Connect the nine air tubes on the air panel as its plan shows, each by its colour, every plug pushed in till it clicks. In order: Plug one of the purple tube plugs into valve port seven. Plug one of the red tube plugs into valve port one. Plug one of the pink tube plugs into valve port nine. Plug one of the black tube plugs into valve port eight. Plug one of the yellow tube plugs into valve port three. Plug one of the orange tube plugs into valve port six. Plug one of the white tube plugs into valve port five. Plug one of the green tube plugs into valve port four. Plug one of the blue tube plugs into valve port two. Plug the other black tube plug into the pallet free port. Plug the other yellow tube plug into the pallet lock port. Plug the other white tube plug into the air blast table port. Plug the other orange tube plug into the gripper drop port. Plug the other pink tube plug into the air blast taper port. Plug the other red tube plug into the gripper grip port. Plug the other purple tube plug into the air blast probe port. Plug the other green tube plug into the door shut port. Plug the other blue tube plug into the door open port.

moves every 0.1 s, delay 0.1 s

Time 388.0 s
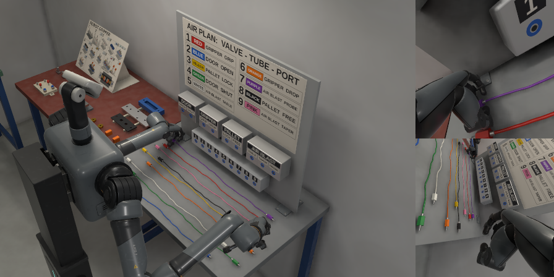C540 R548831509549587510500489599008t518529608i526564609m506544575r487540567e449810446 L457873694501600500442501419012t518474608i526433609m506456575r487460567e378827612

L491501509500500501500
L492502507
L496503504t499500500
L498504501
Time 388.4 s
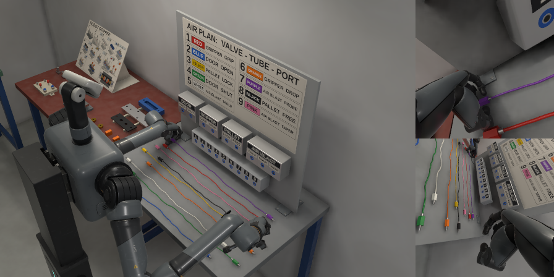C540 R548831509549587510500489599008t518529608i526564609m506544575r487540567e449810446 L455873697500600500442500419012t518474608i526434609m506456575r487460567e377826614

Lt499499500
Lt499499500
L499503501
Lt500498500i500503500
Lt500496500i500505500
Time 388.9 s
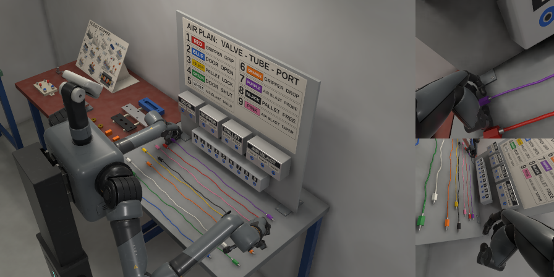C540 R548832509549587510500489599008t518529608i526564609m506544575r487540567e449810446 L455874697500600501442500419011t517473607i526435609m506456575r487460567e377826614

hold
Li500504500
Lt500498501i500504501
Li500504501
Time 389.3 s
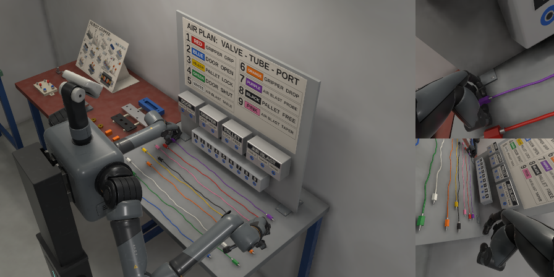C540 R548831509549587510500489599008t518529608i526564609m506544575r487540567e449810446 L454874697500600501442500419005t517470607i525440608m506456575r487460567e377826614

Lt500501500i500500499
Lt500499499i500502498m500500497r500500498
Lt500498499i500503498r500500497
Lt500496499i499504499m500500497r500500497
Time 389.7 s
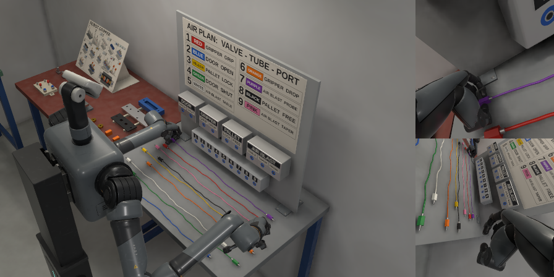C540 R548832509549587510500489599008t518529608i526564609m506544575r487540567e449810446 L454874697500600501442500419004t517470607i525441608m506456574r487460566e377826614

L500502499502500502500m500500497r500500497
L501502499508500506500i500504499m500500497r500500497
L501502498514500511500t501496499m500500497r500500497
L501502498517499514500m500500497r500500497
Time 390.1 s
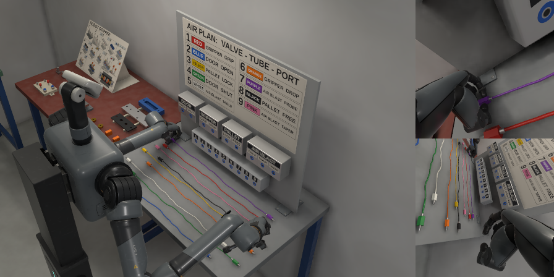C540 R548831509549587510500489599008t518529608i526564609m506544575r487540567e449810446 L454874697496600506442502419003t517469607i525442608m506456570r487460562e377827613

L501503498519499516500
L501504498521500517500m500500497r500499497
L501505498521500517500
L501505498521499516500
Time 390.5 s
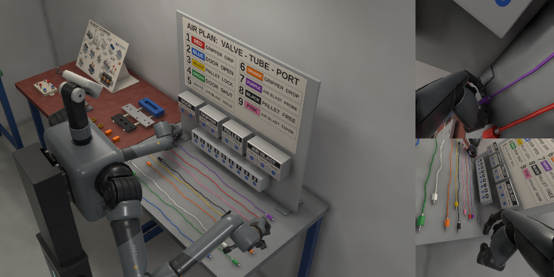C540 R548831509549587510500489599008t518529608i526564609m506544575r487540567e449810446 L454873698474591533441512420002t517468606i525443608m506456566r487459559e379827611

L500506499520499516500m500499498r500499499
L500507500516500513500
L499507500511500509500
L498507501506500505500
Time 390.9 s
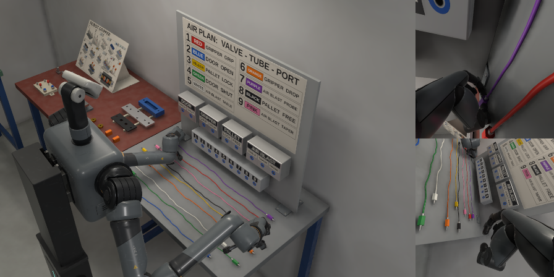C540 R548831509549587510500489599008t518529608i526564609m506544575r487540567e449810446 L454872698456570556438521424002t517468606i525443607m506455564r487458557e382826612

hold
hold
L498503501498500501500t502494499i500504500
L498499501t502490497i499508498m500500501r500500501
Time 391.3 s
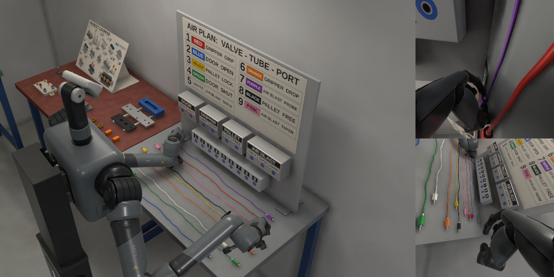C540 R548831509549587510500488599008t518529608i526564609m506544575r487540567e449810446 L454872698453565560437523426003t516468606i525443607m506455564r487458557e383826613

L499490497497502501500t503487495i499511495
L502480490496505501500
L507473477496511501500t503486494i499513492m500500499r500499499e482506492
L510472463496516501500e475507488
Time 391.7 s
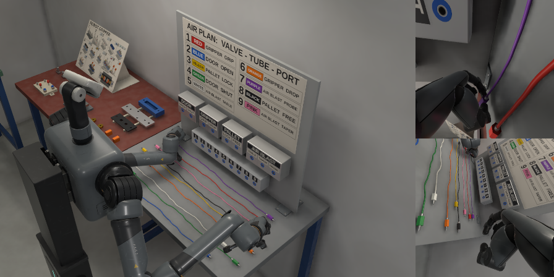C540 R549832510549587510500489599008t518529608i526564609m506544575r487540567e449810446 L454868696454568558434519427001t516467607i525443609m506455564r487458558e380827611

L511473452496521500500
L513474446496525499500
L514475444496526499500
L515475443496526499500
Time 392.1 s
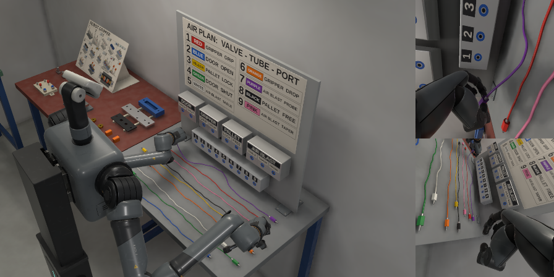C540 R549831509549587510500489599008t518529608i526564609m506544575r487540567e449810446 L460856677473571565415515449001t516466607i525443609m506455563r486457556e368830605

L518477444497526499500e479498500
L522480447497525499500
L530486450498524499500
L537491453498523499500
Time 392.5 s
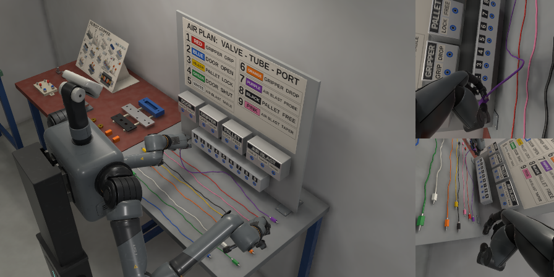C540 R548831509549587510500489599008t518529608i526564609m506544575r487540567e449810446 L468846653500574567402514485001t515466607i525443609m506455563r486457556e359830604

L543495454499522500500
L546497455499521500500
L547497456499521500500
L546498457499521500500
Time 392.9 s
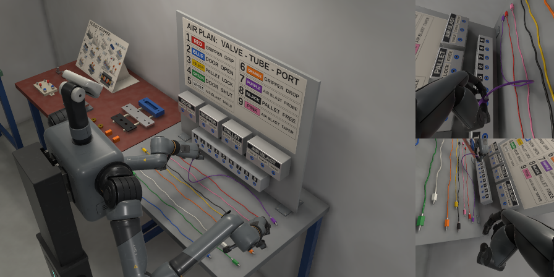C540 R549831509549587510500489599008t518529608i526564609m506544575r487540567e449810446 L487844633522575562402514517001t515466607i525443609m506455563r486457556e367829608

L546498458500520499500
L545499460500520499500
L541502466499518500500
L537507475499514500500
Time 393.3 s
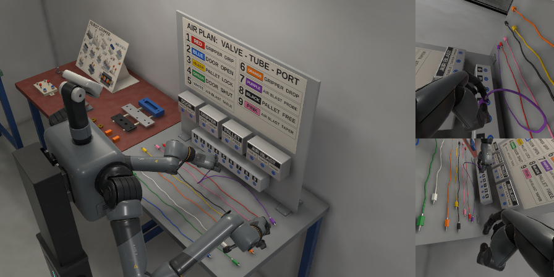C540 R548831509549587510500489599008t518529608i526564609m506544575r487540567e449810446 L507843614539575553412514545001t515466607i525443609m506455563r486457556e382826612

L530514488499510499500t505487494
L523519500499506499500
L517521507
L512520509e510494504
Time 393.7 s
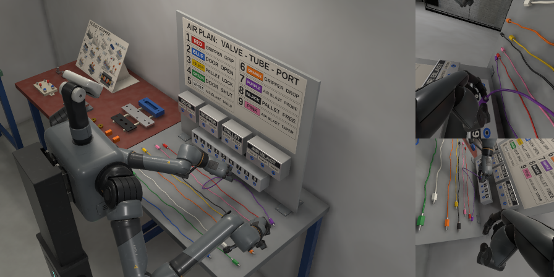C540 R549832509549587510500489599008t518529608i526564609m506544575r487540567e449810446 L521848608547575546420514558001t516466607i525443609m506455563r486457556e393822614

L508515508500500500500e507494508
L504510506e504495507
hold
hold
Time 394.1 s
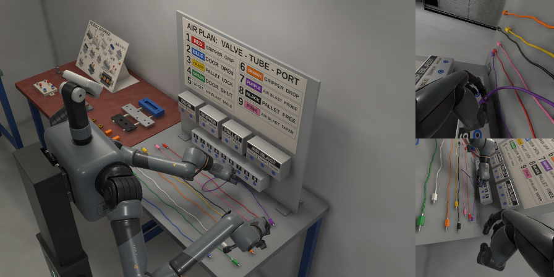C540 R549832509549587510500489599008t518529608i526564609m506544575r487540567e449810446 L525855611547575546420514558001t516467607i525443609m506455563r486457556e397820616

hold
L503499503
L507498507499499501500t505488495
L509497509499498502500
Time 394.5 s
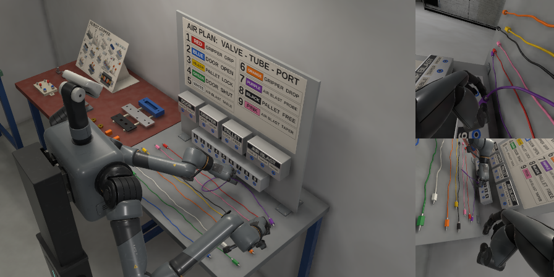C540 R548831509549587510500489599008t518529608i526564609m506544575r487540567e449810446 L525855611547575546420514558001t516467607i525443609m506455563r486457556e397820617

L508497509499498502500
L507498507
L504499505501499500500t504489495i499512492
L503498503502500498500
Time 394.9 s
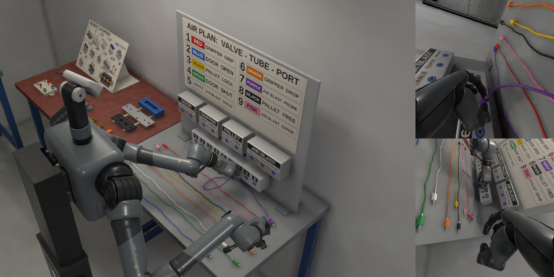C540 R549832509549587510500489599008t518529608i526564609m506544575r487540567e449810446 L529854615544577546418513556001t517467607i525443609m506455563r486457556e401817617

L502498502503501497500
L501498502505502495500i499512493
L500497502507503492500
L500497502509503490500
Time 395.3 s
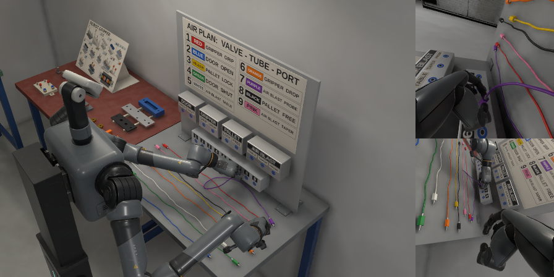C540 R549832509549587510500489599008t518529608i526564609m506544575r487540567e449810446 L530853615550572549420515559001t517467607i525443609m506455563r486457556e400819616

L500497501510503489500
L500498502508502491500
L501501502505501495500
L501500502
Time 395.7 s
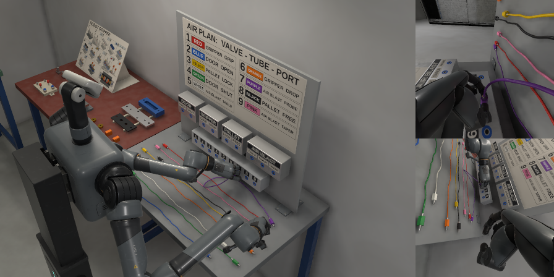C540 R548831509549587510500489599008t518529608i526564609m506544575r487540567e449810446 L530852616559559555425517563002t518467607i525443609m506455563r486457556e397822612

hold
hold
L501499503501500498500t503486494i499515491
L501499503502500497500t503481491i498519487
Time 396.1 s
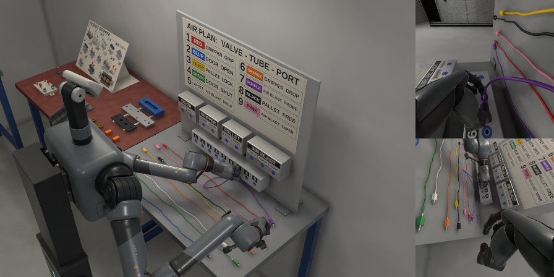C540 R549831509549587510500489599008t518529608i526564609m506544575r487540567e449810446 L531853616560557556425517564002t518467607i525443609m506455563r486457556e397822610

L501499504502500497500t503481490i498519486
L502499506502500498500
L503499508
L504499508
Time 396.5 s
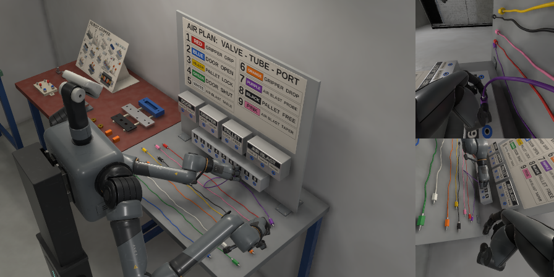C540 R549832509549587510500489599008t518529608i526564609m506544575r487540567e449810446 L531853617563553557426518565001t518467607i525443609m506455563r486457556e396823608

hold
hold
hold
hold
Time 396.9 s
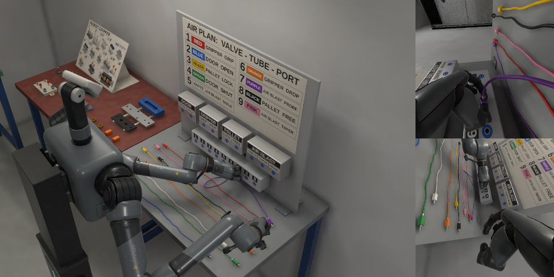C540 R548831509549587510500489599008t518529608i526564609m506544575r487540567e448810446 L532853617563553557426518565002t518467607i525443609m506455563r486457556e397823608

L501499505t502490496i499511494
L501499504t500501500i500501500
L501499503i500499500
L500500502t500502500i500498500
L497501499500500500500t500502500i500498500
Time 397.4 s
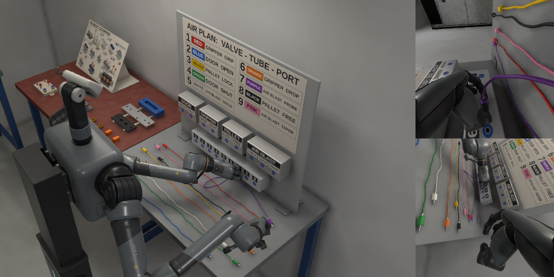C540 R549831509549587510500489599008t518529608i526564609m506544575r487540567e449810446 L532852618563553557426518565004t518469607i525442610m506455563r486457556e397823608

L494500496t500503500i500498500
L492499493t500503500i501494499m500501504r500502504
L490498492t500501500m500500506r500503506
L490499491i501497499m500499507r500502507
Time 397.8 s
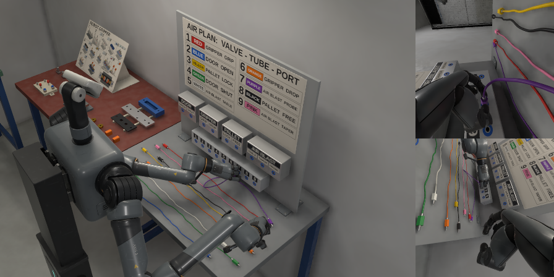C540 R549832509549587510500489599008t518529608i526564609m506544575r487540567e449810446 L530852616563553557426518565008t518471607i525438609m506456564r486457557e395824607

L491499492m500500506r500501506
Li500501500m500501505
L498500499r500500502
Lm500500502r500500501
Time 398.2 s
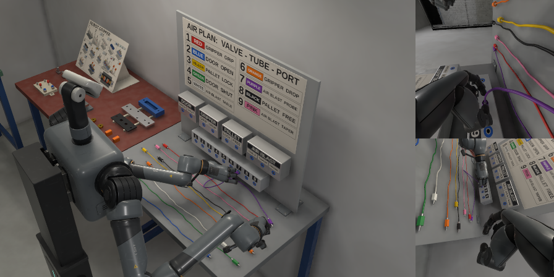C540 R548831509549587510500489599008t518529608i526564609m506544575r487540567e449810446 L526852613563553557426518565009t518471607i526435608m506456573r487460565e391826606

hold
Lt500498500i500502500
Lt500496500i500504500
Li500504500
Li500504500
